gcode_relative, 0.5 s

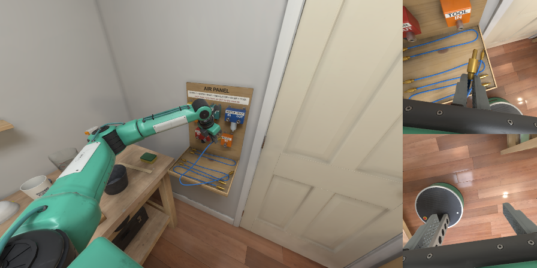R 370 -443 306, 0 0 -100, 0 -100 0, 110. L 688 228 272, 38 -18 -91, -42 -91 1, 9. Base. Head 26 32. Camera 135 38 668, 77 37 -53, 43 -90 0

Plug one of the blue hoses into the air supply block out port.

T1 G91 G1 X0.2 Y0.3 Z0.1
T2 G91 G1 X12.7 Y47.0 Z50.6 A-0.2 B0.0 C19.1 S0.0
